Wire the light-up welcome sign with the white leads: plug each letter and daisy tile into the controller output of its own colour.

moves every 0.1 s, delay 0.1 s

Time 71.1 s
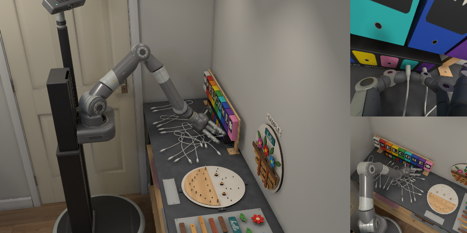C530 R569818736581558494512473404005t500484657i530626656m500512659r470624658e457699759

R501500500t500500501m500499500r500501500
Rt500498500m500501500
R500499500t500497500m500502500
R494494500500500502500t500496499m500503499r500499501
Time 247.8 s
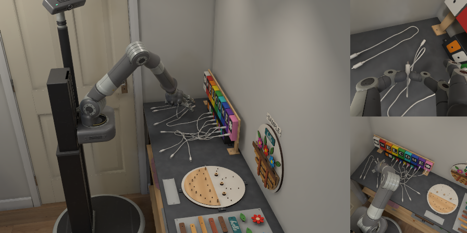C530 R511806801524582552595490471004t500484658i530595676m500511661r470595676e457678707

R508501502499515499500
R508501502499515499500
R507501503499515500500
R507501502499514500500
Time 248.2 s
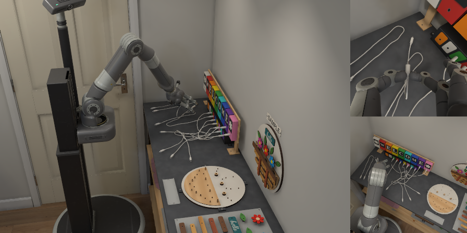C530 R516806801536582544585490449004t500484658i530595676m500511661r470595676e448673724

R508501502499514499500
R509501502499514499500
R509502503499514500500
R509503502499514500500
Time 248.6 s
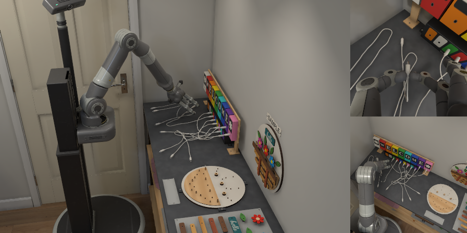C530 R520807802545582535572490431004t500484658i530595676m500511661r470595676e440673740

R510503501499515500500
R515504502499518500500
R522507502499521500500e479523550
R528509501499522499500e485530549
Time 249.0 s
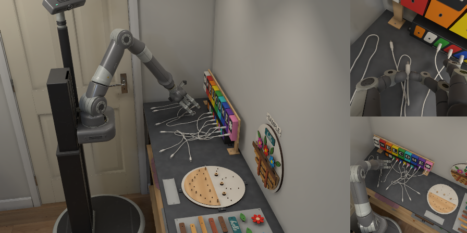C530 R525808802551583523553491416004t500484658i530595676m500511661r470595676e431677756

R533511500499522499500
R534512500499519500500
R533512501499515500500
R531510501499511499500
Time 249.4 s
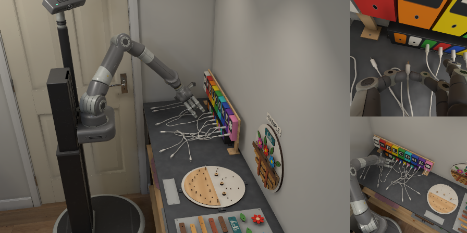C530 R539812803555583505524490403004t500484658i530595676m500511661r470595676e429691775

R527508502499506499500
R517505501500502500500
R507502499t500519488i500499501m500471479r500498501
R501500499500500499500t500516491i500495502m500476484r500495502
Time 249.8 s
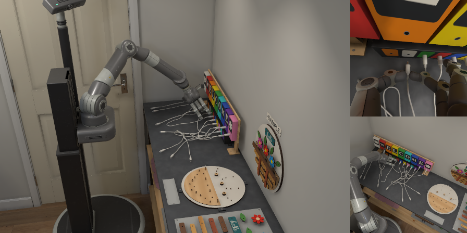C530 R550816803555583498513489401004t500484658i530595676m500511661r470595676e434702780

Rt500512493i500493503m500481488r500493503
Rt500511494i500502499m500483490r500502499
R500500499i500518491r500516492
Rr500518490
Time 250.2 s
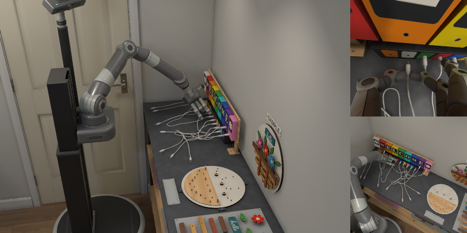C530 R551816803556583498513489401003t500484659i530592677m500511661r470593677e434703781

Ri500518489r500518490
Ri500517488r500517488
Ri500516488r500513491
Ri500512491r500511492
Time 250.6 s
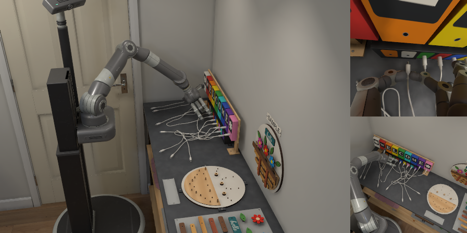C530 R551816803556583498513489401003t500484659i530617663m500511661r470616663e434702781

Ri500507494
Rr500505496
hold
hold
R506499501500499500500
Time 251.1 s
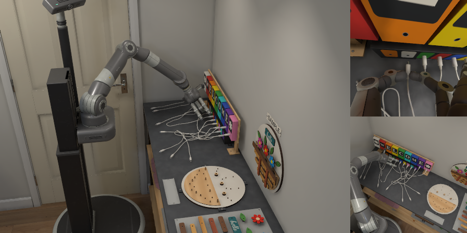C530 R551816803556583498513489401003t500484659i530626655m500511661r470626656e434702781

R511499502
R510499501
R507499502
R505499501
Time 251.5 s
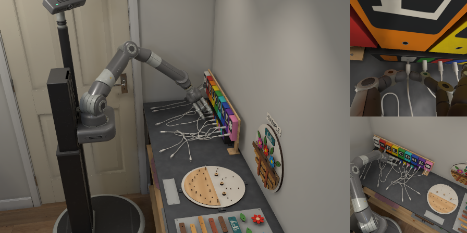C530 R554816804556583499514489402003t500484659i530626655m500511661r470626656e436704780

R504500500
R505500499
R505499499
hold
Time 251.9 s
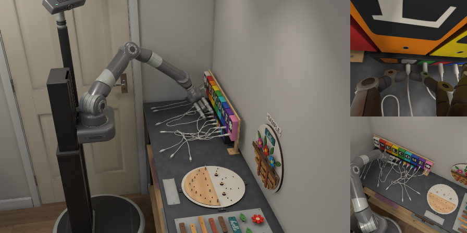C530 R556816804556583499514489402004t500484659i530626655m500511661r470626656e438705780

R504500499
hold
hold
R502500499t500508496m500487493
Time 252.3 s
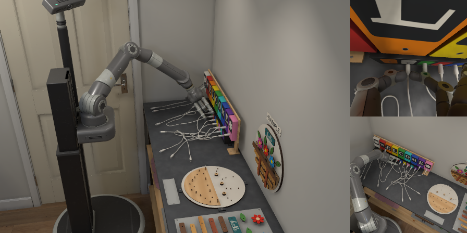C530 R556816804556583499514489402004t500484659i530626655m500511661r470626656e438705780

R501500499t500503499m500495498
Rt500499500m500501500
R501501500500500499500t500498500m500502500
R500503500498499494500t500496500m500504500
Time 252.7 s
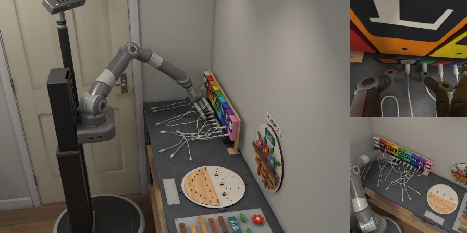C530 R556815804556583499514489402004t500484659i530626655m500511661r470626656e438704780

R499504501496499488500t500495500m500505500
R498504501495499484500t500492499i500499501m500509499r500499501
R499504500495498484500t500495499m500507499
R500504499495498484500t500498499
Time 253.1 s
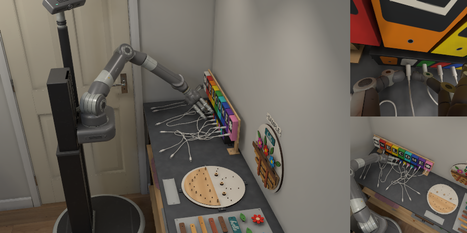C530 R556817804570571496513481403017t500478659i530626656m500518661r470626656e429711788

R500503500495498485500i500499501
R499501501497499490500
R500500500
hold
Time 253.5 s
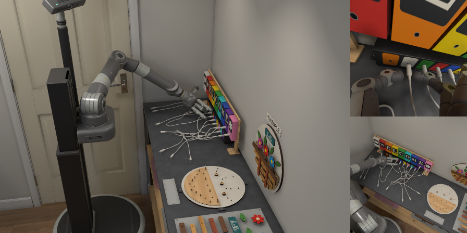C530 R556818804581558494512474404021t500477658i530625657m500521661r470625656e416727799

hold
Rt500505500m500495499
hold
Rt500505500m500494500
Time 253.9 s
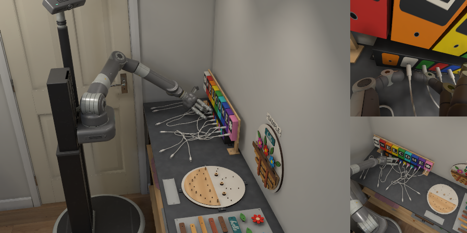C530 R556818804581558494512474404015t500480658i530625657m500518660r470625656e416727799

R500500499t500504500m500495500
Rt500503500m500495500
Rt500503500m500501500
Rt500502498i500499501m500494497r500499501
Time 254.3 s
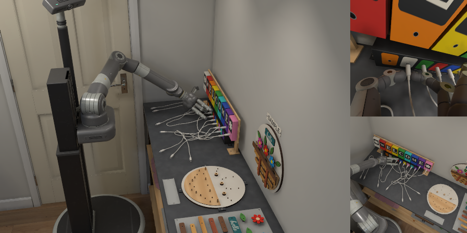C530 R556818803581558494512474404008t500483658i530625657m500514661r470625656e416727799

Rt500509493i500495504m500483489r500496504
Rt500515489i500493506m500473481r500492507
Rt500516489i500493506m500472481r500491508
Rt500518489i500492506r500492507
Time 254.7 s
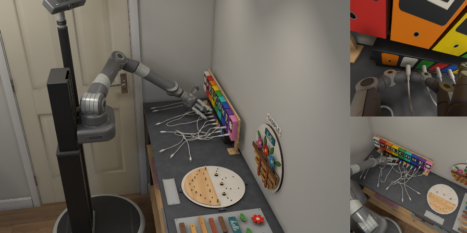C530 R556818804581558494512474404005t500484657i530619662m500512659r470619662e416727799

Ri500492506m500472481r500491507
Rt500518488i500492506r500493505
Ri500492505
Ri500492505r500497502
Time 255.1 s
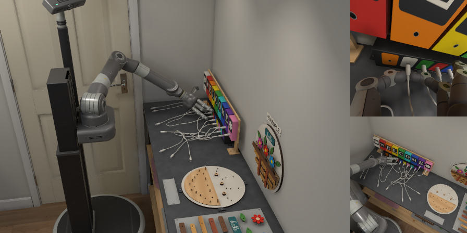C530 R556818804581558494512474404005t500484658i530611668m500512659r470610669e416727799

Ri500509493r500507494
Ri500517488r500511492
Ri500516488r500512490
Ri500511491r500512490
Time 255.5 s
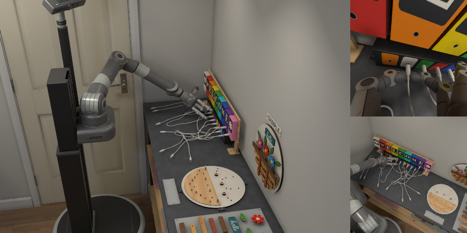C530 R556818804581558494512474404005t500484658i530621661m500512659r470618662e416727799

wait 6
R501500500
R502499500
R505499500
R508499500
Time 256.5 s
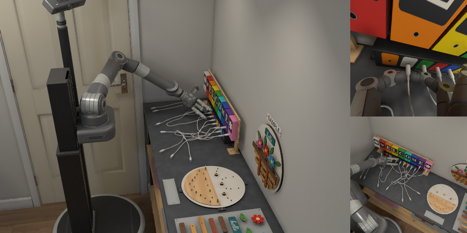C530 R556818804581558494512474404005t500484658i530626656m500512659r470626656e416727799

R512498499
R514498499
R513499499
R509500498
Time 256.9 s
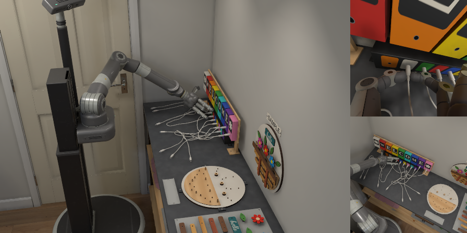C530 R558818804581558494512474404005t500484657i530626656m500512659r470626656e418727798

R508500498
R507499498
hold
R507499498
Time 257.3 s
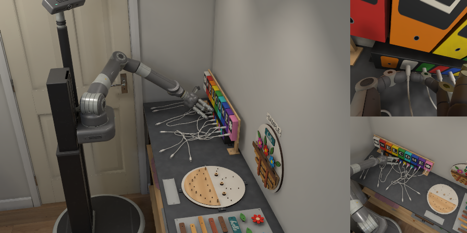C530 R558818804581558494512474404005t500483657i530626656m500512659r470626656e418727798

hold
R507499498
R506500498t500514492m500478487
R504500499t500505497m500492496
R501500499t500499500m500500501
R501500500t500498500m500502500
